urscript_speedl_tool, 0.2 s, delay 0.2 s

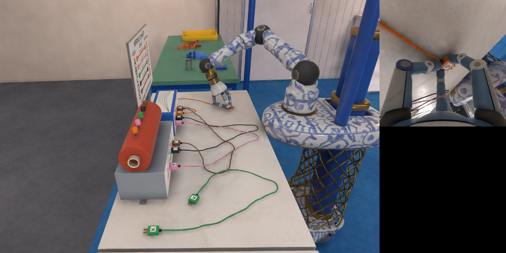R 179 638 1301, 44 89 -12, 87 -46 -19, 17, tips 0 -12 134, 22 10 146, -14 2 144. Base. Camera 1500, -2 50 86, 100 4 0

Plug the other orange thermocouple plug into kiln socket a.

speedl(in_tool([-0.078, 0.038, -0.082, 0.01, -0.14, 0.26]), a=5)
rq_move(251)
set_thumb([0.000, 0.000, 0.000])
set_index([0.000, 0.000, 0.000])
set_middle([0.000, 0.000, 0.000])
set_base([0.000, 0.000, 0.00])
